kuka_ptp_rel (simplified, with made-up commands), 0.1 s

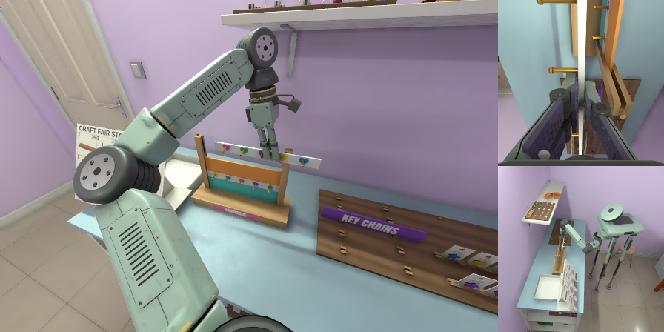R joints -51 109 59 93 56 110 48, 655 -40 306, -5 -21 -98, 96 -28 1, 5. Torso joints 609. Base. Head 3 36. Camera 243 4 554, 81 4 -59, 5 -100 0

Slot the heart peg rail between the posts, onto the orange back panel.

PTP_REL {A1 -0.93, A2 0.67, A3 0.80, A4 -3.44, A5 0.44, A6 1.32, A7 4.08}
GRIP(0.0)
